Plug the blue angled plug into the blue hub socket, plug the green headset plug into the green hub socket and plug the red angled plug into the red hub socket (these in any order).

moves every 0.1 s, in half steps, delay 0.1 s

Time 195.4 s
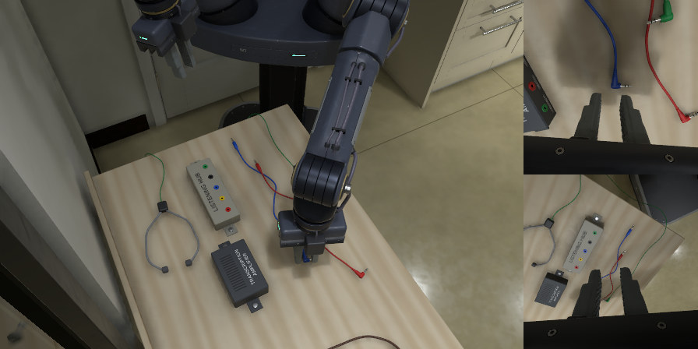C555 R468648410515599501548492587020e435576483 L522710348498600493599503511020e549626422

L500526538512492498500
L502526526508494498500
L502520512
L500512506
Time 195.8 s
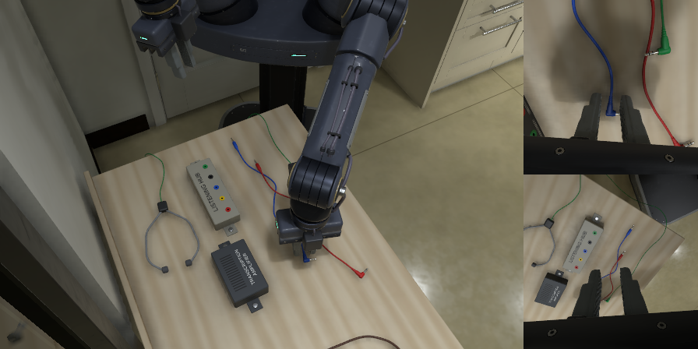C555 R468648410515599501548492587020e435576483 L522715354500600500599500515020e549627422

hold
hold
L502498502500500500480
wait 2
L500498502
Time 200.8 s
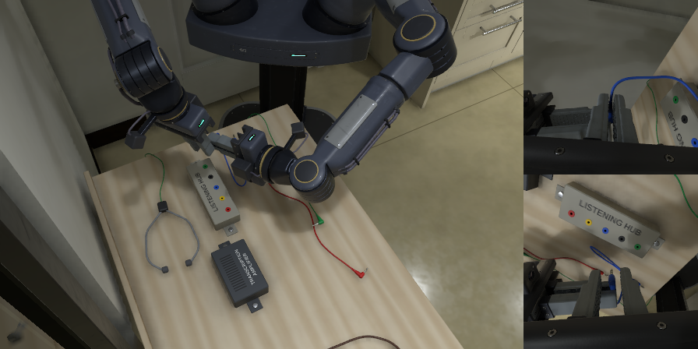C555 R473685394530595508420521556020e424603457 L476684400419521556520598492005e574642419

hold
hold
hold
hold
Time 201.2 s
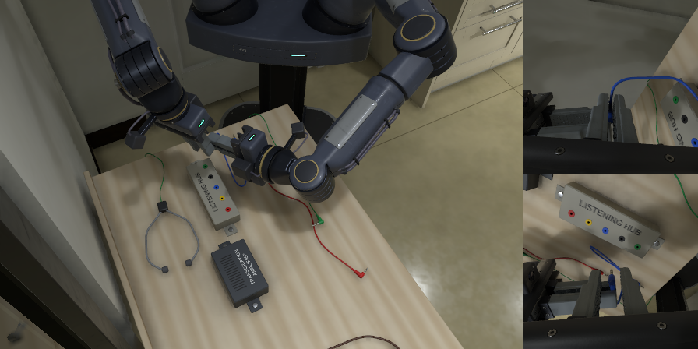C555 R473685394530595508420521556020e424603457 L476684400419521556520598492005e574642419

hold
hold
hold
hold
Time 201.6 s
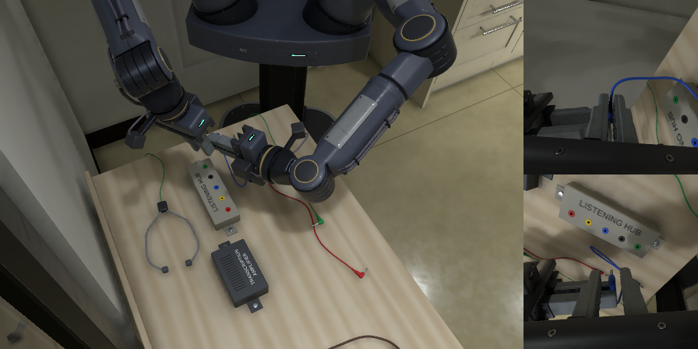C555 R473685394530595508420521556020e424603457 L476684400419521556520598492005e574642419

hold
R500500502500500500480
hold
hold
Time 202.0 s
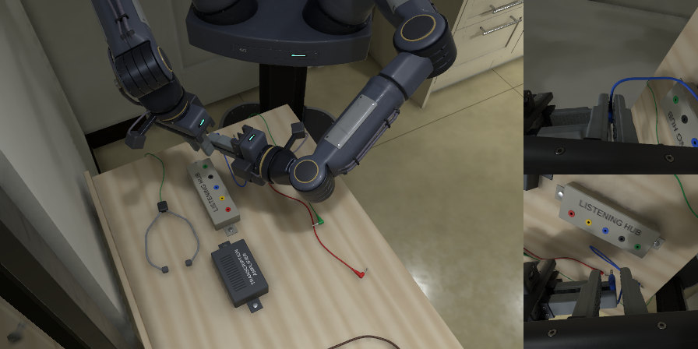C555 R473685394530595508420521556020e424603457 L476684400419521556520598492005e574642419

hold
hold
hold
L500498502500500500511
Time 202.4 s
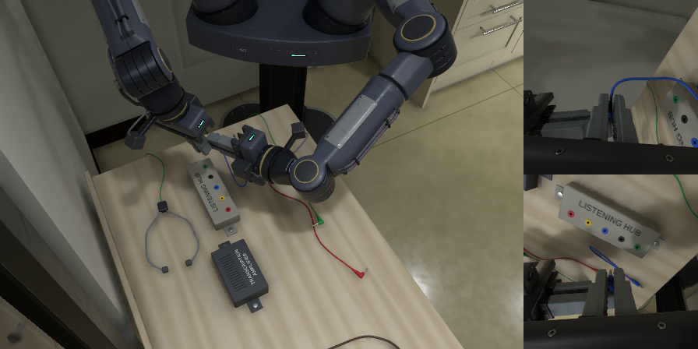C555 R473685394530595508420521556007e424603457 L476684400419521555520598492005e574642419

hold
hold
hold
hold
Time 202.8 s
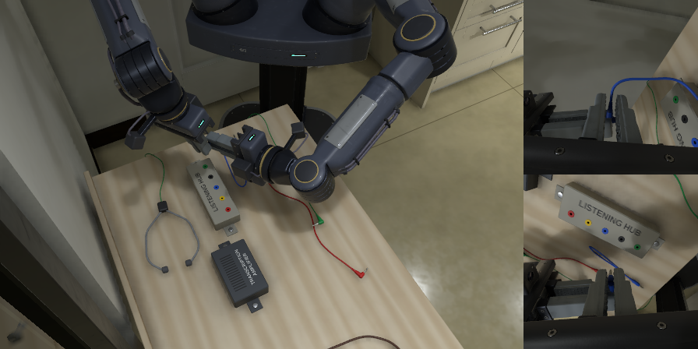C555 R473685394530595508420521556007e424603457 L476684400419521556520598492016e574642419

L508498498
L518496492498500500500
R502504500502500502500 L532496480496500498500
R504512494502500506500 L542498470492500494504
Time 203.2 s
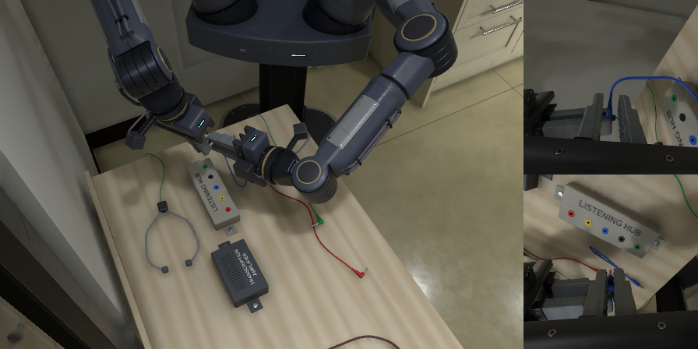C555 R473685394530595508420521556007e425604456 L478684398419521555520598491016e575642419

R510530484506502514500 L552504460484500486500
R516548476508502522500 L558512454478500480500
R518560476510502524500 L558516452474500476500
R514560478508502520500 L558520452472500474500
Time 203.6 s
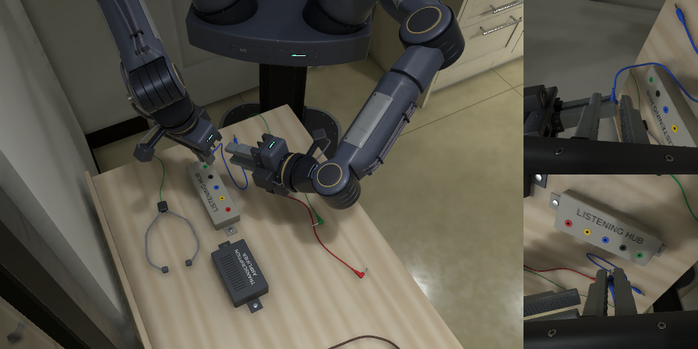C555 R476693390519597513418509557007e434610447 L489686389423537552530593479020e576636420

R506546488504502512500 L556518452470502474500
R502532496 L558518450470502474500
R500514500498500502500 L558520452472502474500
R500506502 L560520448470502472500
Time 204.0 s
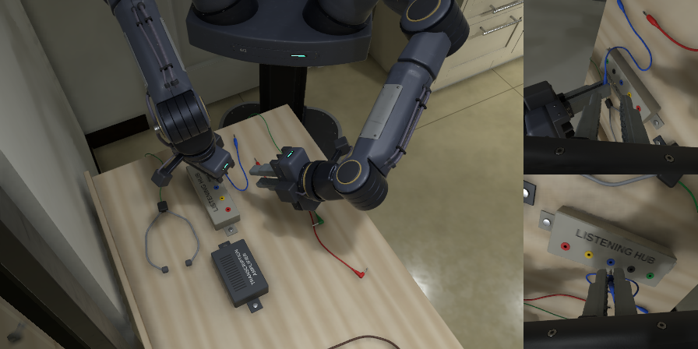C555 R477703387512598516419500558007e438614443 L501690378432560542546579461020e575631421

R500500502 L560518448470502472500
L560518450470502472500
L562518448472502472500
L562516448472504472500
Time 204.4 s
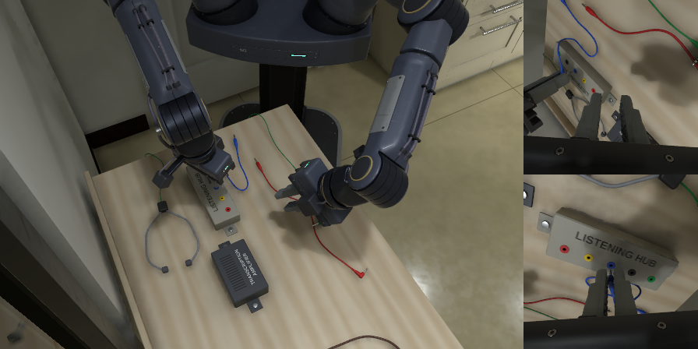C555 R477703387511598515419500558007e439614443 L514695367447580528560558445020e573627421

L560518448472504472500
L560516448472504472500
L560514448472504472500
L562514448472504470500
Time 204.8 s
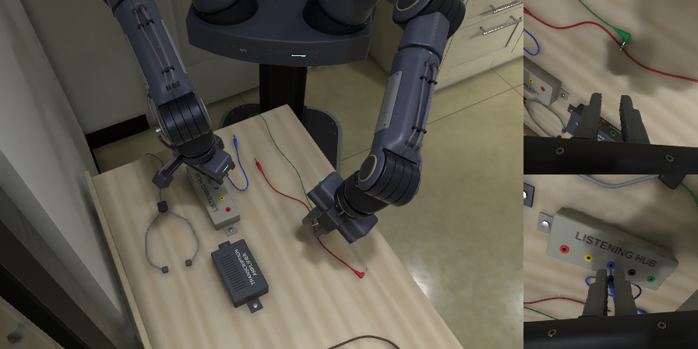C555 R477703387511598515419500558007e439614443 L527698355465593512567533434020e570626421

L564514448472504470500
L562514448474504472500
L556518452476504474500
L546524462480502476500
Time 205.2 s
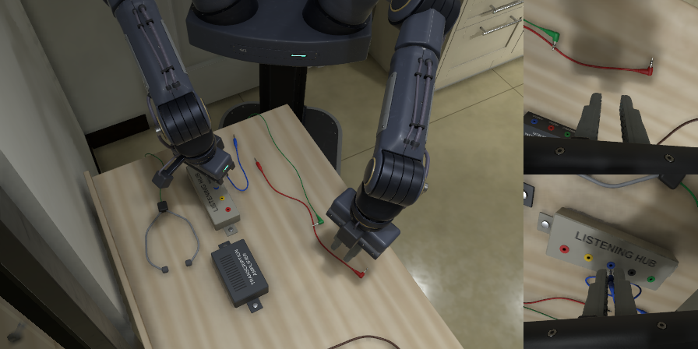C555 R477703387511598515419500558007e439614443 L541702343485599494569506428020e568626421

L530528476486502484500
L516530488492500492500
L508524496
L502512502
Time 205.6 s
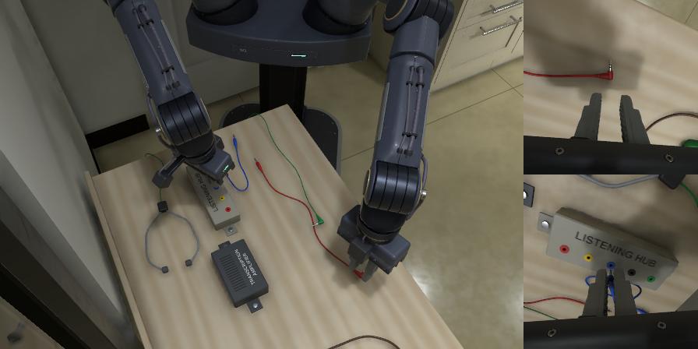C555 R477703387511598515419500558007e439614443 L546708338495599486568493427020e567629420

hold
hold
hold
L500498502
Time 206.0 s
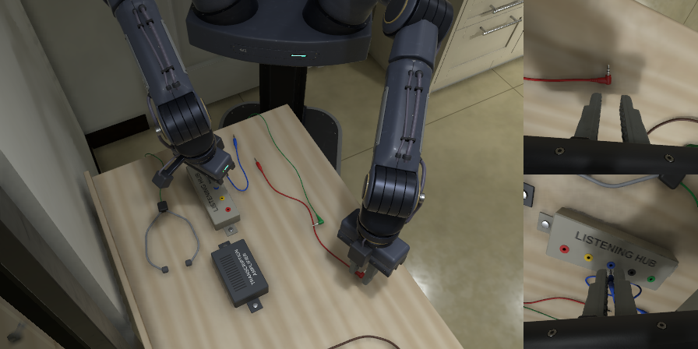C555 R477703387511598515419500558007e439614443 L546709338495599485568493427020e567629420

hold
hold
R500502502
R498506500
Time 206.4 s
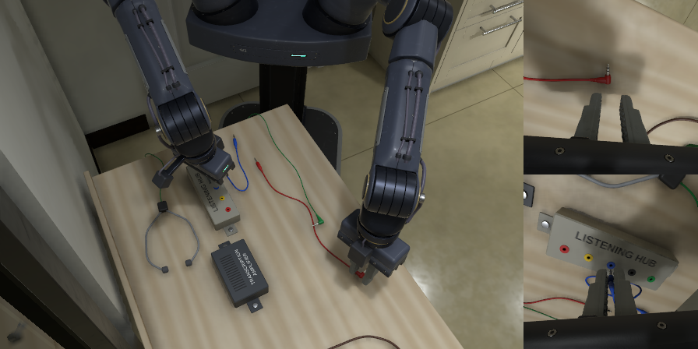C555 R477703387511598515419500558007e439614443 L546709338495599485568493427020e567629420

R498510500
R500510502
R500510504
R500510502
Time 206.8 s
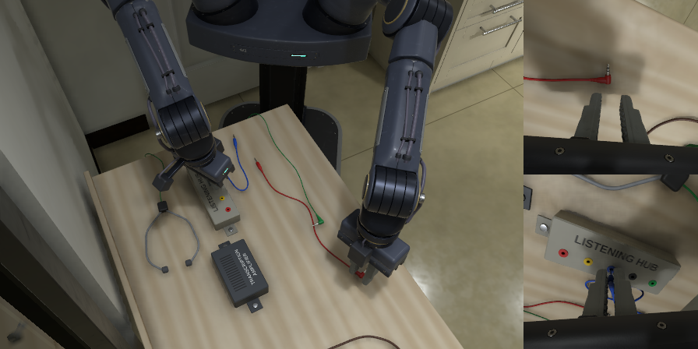C555 R477705387511598515419500558007e439615443 L546709338495599486568493427020e567629420

R500512502
R500512502
R500514502
R500514502
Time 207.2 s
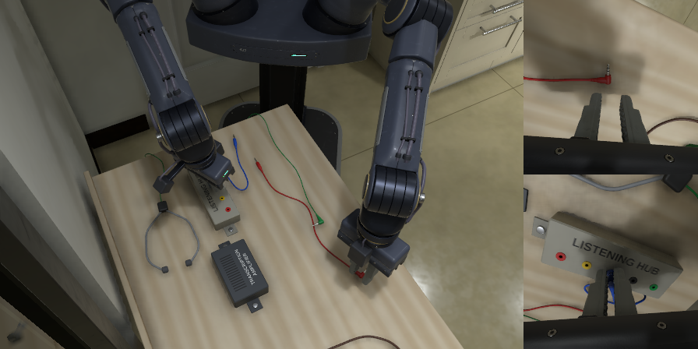C555 R477707387511598515419500558007e439617442 L546709338495599485568493427020e567629420

R500518502
R500520502
hold
hold
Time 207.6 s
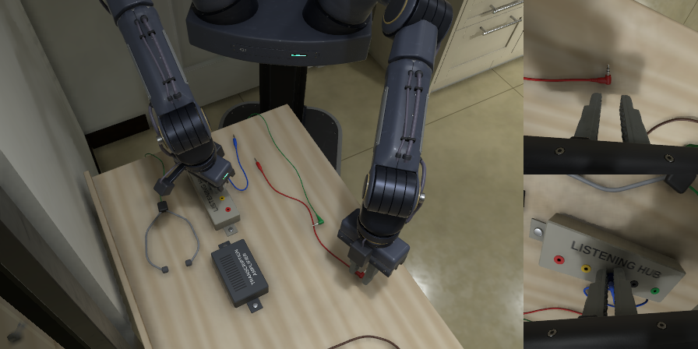C555 R477708387512598516419500558007e439618442 L546709338495599485568493427020e567629420

R500510502 L508504512504500498500
R500506502 L516512522510500498500
R500504502 L524520528514500498500
R500500502 L526524530516500496500
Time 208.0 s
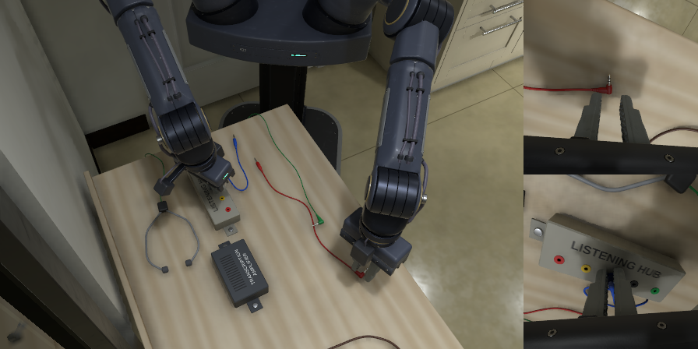C555 R477708387512598516419500558007e439618442 L549712342496600491568496427020e568630420

L518524524512498498500
L508522512
L502512506502500500500
hold
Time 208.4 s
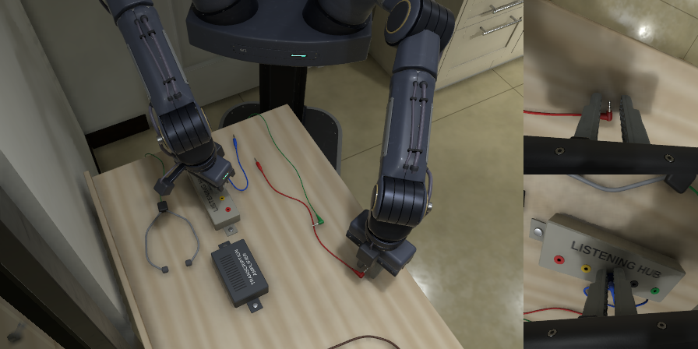C555 R477708387511598515419500558007e439617442 L552716344497600497569500427020e569633419

L498498502
hold
R500500502500500500510 L500500502500500500480
hold
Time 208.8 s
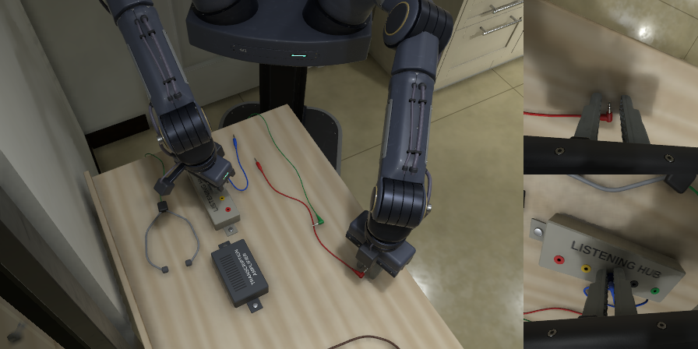C555 R477708387511598515419500558007e439617442 L552716344497600497569500427020e568634419

hold
hold
hold
hold
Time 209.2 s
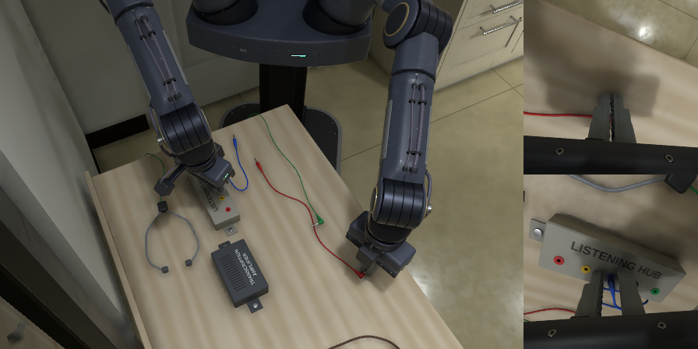C555 R477709387511598516419500558017e439617442 L552716344497600498569500427002e568634419

R500492502500500500503 L498494504
R500482502 L498486506
R504470500498498498500 L492478510500504506500
R510462498498494496500 L484470514500508514500
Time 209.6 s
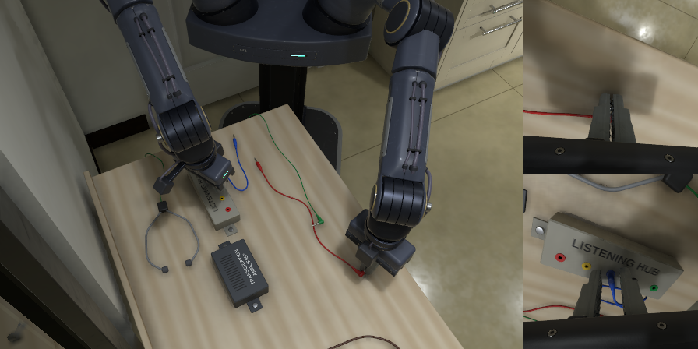C555 R477705387512598515418501558020e439616443 L551714345496600498568501426002e569631420

R518460496498492496500 L476470522500512520500
R524462494496488494500 L468474528500516528500
R528464492494486492500 L462476534500520532500
R528468492494486490500 L460476534498520534500
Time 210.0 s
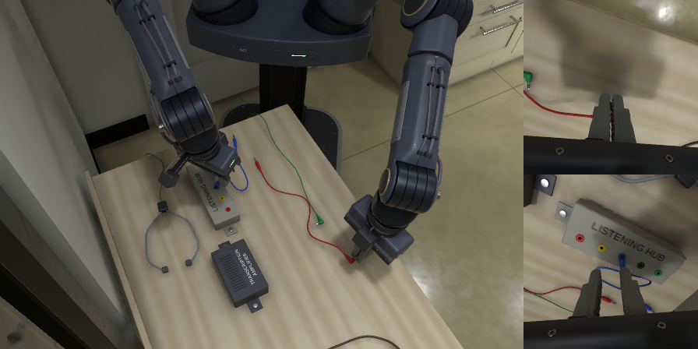C555 R482697385515598514414506551020e440613443 L545709350477597499558513419002e577625422

R528470492494486490500 L458476534498520534500e552498514
R530468492494484490500 L460476534496520534500
R530468490494484492500 L460476534496520534500
R530468490494486492500 L460474534494518536500
